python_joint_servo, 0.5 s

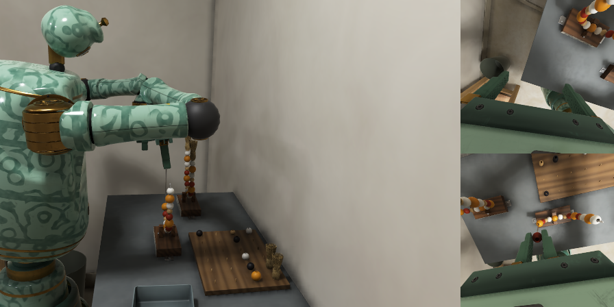R joints 104 13 -85 117 128 -119 151, 380 0 232, 15 -2 -99, -12 -99 0, 19. L joints 81 79 -63 133 135 -121 95, 360 332 215, 0 -1 -100, 1 -100 1, 110. Torso joints 277. Base. Camera 123 -1173 583, 35 90 -25, 94 -35 6
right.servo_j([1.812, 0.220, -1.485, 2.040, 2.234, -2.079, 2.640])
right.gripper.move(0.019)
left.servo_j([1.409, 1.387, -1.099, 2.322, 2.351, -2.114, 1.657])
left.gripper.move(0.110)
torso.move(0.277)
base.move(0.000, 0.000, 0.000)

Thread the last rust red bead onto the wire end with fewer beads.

right.servo_j([1.780, 0.217, -1.486, 2.043, 2.208, -2.091, 2.649])
right.gripper.move(0.000)
left.servo_j([1.413, 1.387, -1.098, 2.323, 2.357, -2.118, 1.661])
torso.move(0.275)
